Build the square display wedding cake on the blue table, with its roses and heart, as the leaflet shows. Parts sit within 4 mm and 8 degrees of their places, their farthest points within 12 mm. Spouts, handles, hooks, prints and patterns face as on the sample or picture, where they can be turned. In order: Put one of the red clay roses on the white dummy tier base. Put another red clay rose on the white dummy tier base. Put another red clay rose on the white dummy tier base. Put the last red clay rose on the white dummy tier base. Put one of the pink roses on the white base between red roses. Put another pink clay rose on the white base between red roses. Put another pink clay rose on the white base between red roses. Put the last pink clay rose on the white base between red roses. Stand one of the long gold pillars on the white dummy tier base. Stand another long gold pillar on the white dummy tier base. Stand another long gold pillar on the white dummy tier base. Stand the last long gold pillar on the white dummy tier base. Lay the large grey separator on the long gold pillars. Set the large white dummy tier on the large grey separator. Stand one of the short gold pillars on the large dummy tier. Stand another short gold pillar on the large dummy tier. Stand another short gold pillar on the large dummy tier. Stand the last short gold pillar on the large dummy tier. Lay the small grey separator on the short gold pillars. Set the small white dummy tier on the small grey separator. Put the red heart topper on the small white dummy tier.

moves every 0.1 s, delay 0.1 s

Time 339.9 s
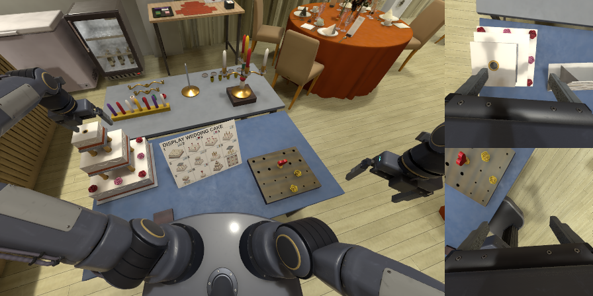C556 R607615293500600500584500445110e583545220 L378618356493597525596500527110e402543269 E499556

L567505501501516500500
L568510501501516500500
L568514501501515500500e502499503
L567516501501515500500
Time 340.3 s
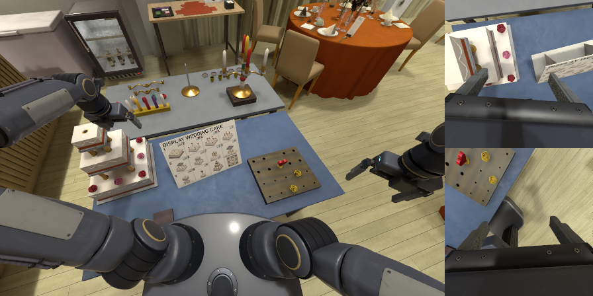C556 R607615293500600500584500445110e583545220 L406621357498596527600500506110e407539267 E499556

L567517501501516499460
L566517501501516499460
L565517500501515499460
L566518500501515499500
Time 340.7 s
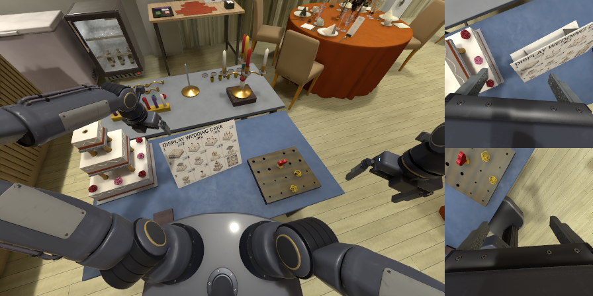C556 R607615293500600500584500445110e583545220 L434629357505596528599500484110e407541272 E499556

L566518501500515499460
L567518501501515500460e506514540
L567517501501515500460
L565517500501515499464
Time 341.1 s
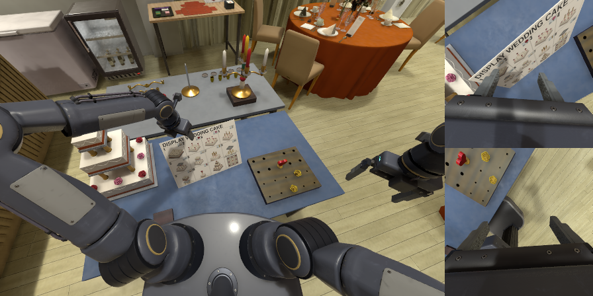C556 R607615293500600500584500445110e583545220 L461636358510596527593500463064e409545286 E499556

L566517500501515499500
L565519500501515499500
L566520500501515499500
L563522500501515499500e534522540
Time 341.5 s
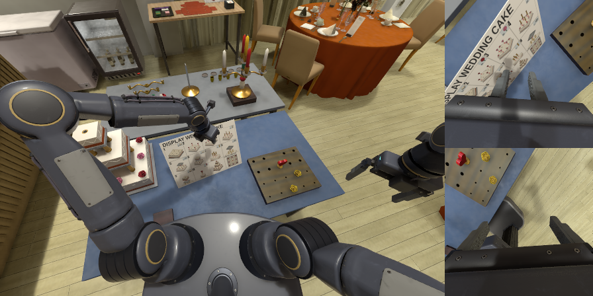C556 R607615293500600500584500445110e583545220 L488644358517595525583500444034e418551304 E499556

L563524500501515499500e537526538
L561526500501514499500e540527534
L561527499501514499500e544529530
L561527499501514499500e545531526
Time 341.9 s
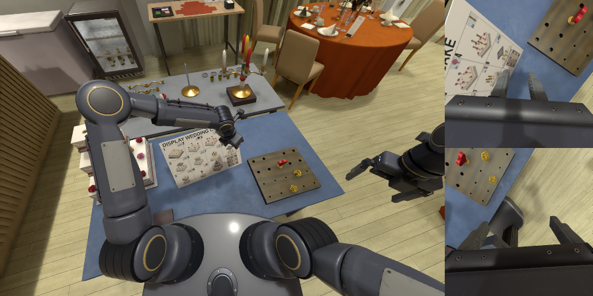C556 R607615293500600500584500445110e583545220 L514655359522595521569500428034e434561320 E499556

L561528500501514499500e547534523
L561528500501514499500e547536518
L561527500501514498500
L560527500501514498500
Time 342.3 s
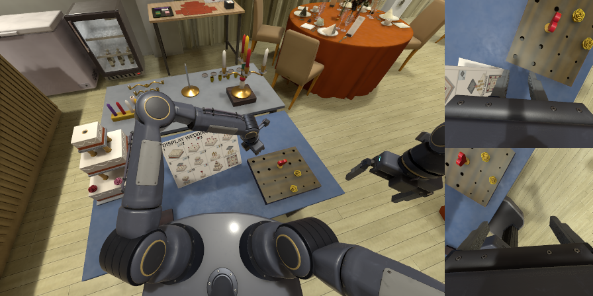C556 R607615293500600500584500445110e582545220 L540667359527595517553500415034e454575330 E499556

L560526500501514498500
L559526500501514499500
L557525500501513499500
L550522500501509499500
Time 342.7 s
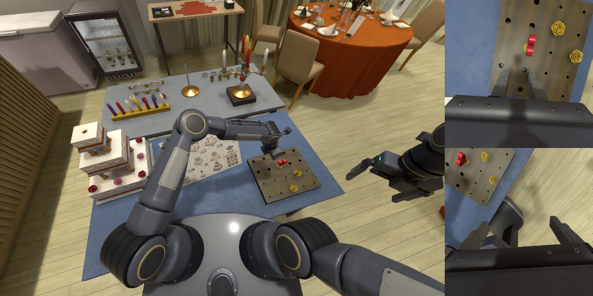C556 R607615293500600500584500445110e582545219 L565678359531594511535500406034e474592331 E499556

L541518501501505498500
L527511502
L518507501
L508502501
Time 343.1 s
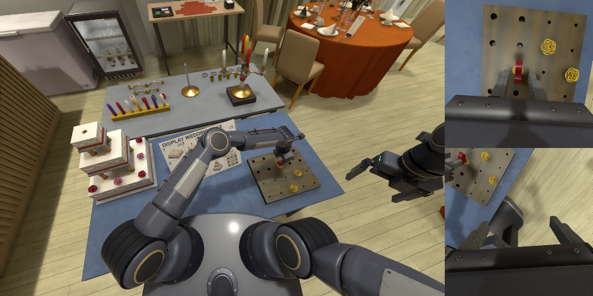C556 R607615293500600500584500445110e582545219 L580686359533594510529500404034e491606326 E499556

L502500500
L499499500500500500500
hold
hold
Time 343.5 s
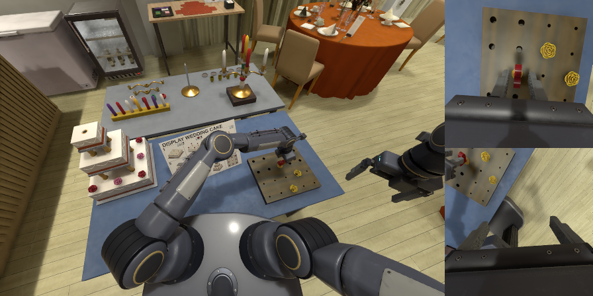C556 R607615293500600500584500445110e582545219 L582686359533594510529500404034e493608324 E499556

hold
hold
L498498499
hold
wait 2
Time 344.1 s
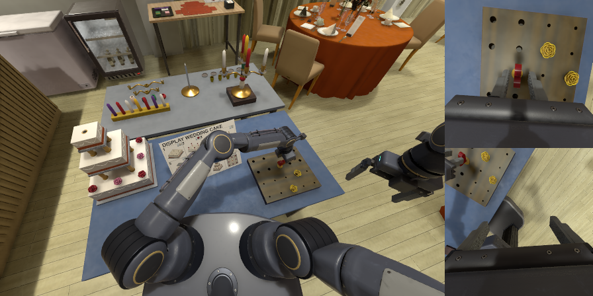C556 R607615293500600500584500445110e582545219 L582686359533594510529500404034e493608325 E499556

L499506500
L499512501e501512499
L499515500e502514499
L499513500e501512498
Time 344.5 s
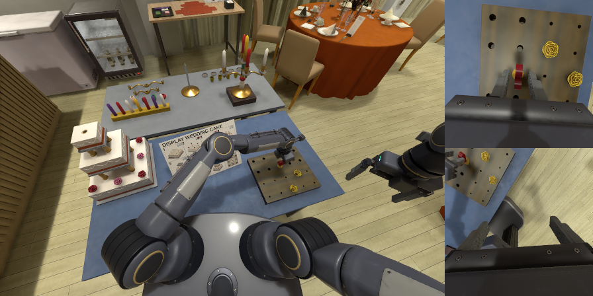C556 R607615293500600500584500445110e582545219 L582690360533594510529500404034e494610324 E499556

L499513499
L499513499
L499514498
L499513499
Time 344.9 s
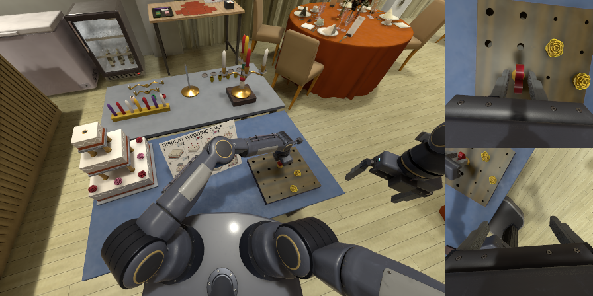C556 R607615293500600500584500445110e582545220 L582696359533594510529500404034e494615324 E499556

L499512499
L500511499
L500506499
L499502499
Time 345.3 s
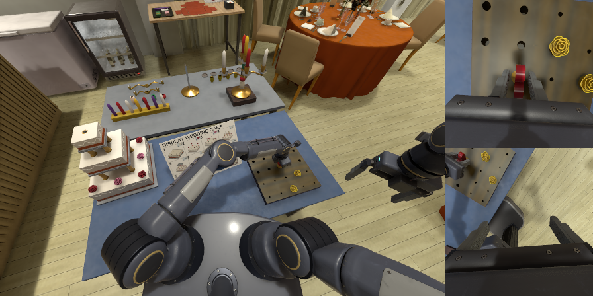C556 R607615293500600500584500445110e582545219 L582701359533594510529500404034e495619323 E499556

hold
L499499500501500500476
hold
hold
hold
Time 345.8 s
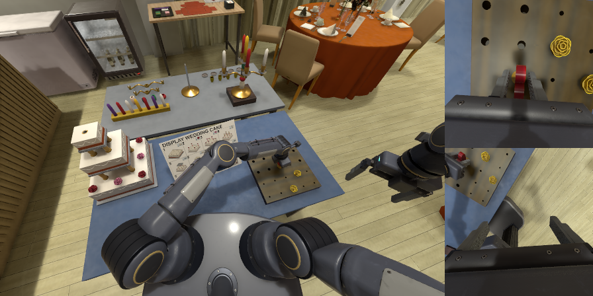C556 R607615293500600500584500445110e582545220 L582701360533594510529501404027e496619323 E499556

hold
L499499499
L499499499500500500496
L499499499500500500504
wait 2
L499495499
L499490499
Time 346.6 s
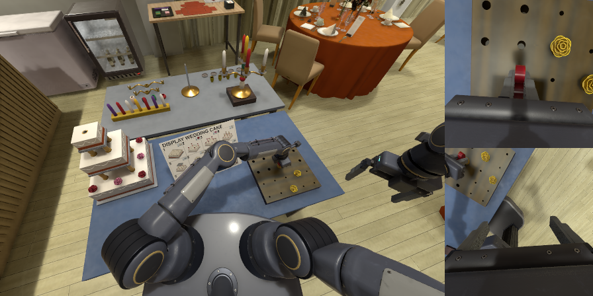C556 R607615293500600500584500445110e582545219 L582701360533594510529500404013e496619323 E499556

L499483499
L497478499
L488473499
L475473499
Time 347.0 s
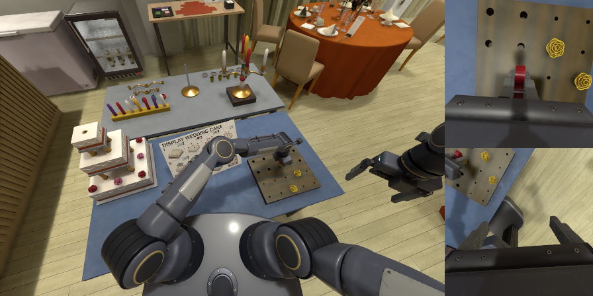C556 R607615293500600500584500445110e582545220 L581694360533594510529501404013e494614324 E499556

L459471499e456464521
L448470498499499500500e447462520
L442469498e442463516
L439470498
